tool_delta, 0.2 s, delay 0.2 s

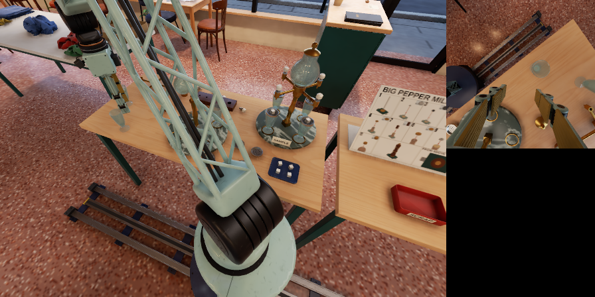R -457 532 694, 2 100 -1, -37 2 93, 78. Base. Camera 727, 0 78 62, 100 0 0

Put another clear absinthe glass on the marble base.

R563551517498502500500
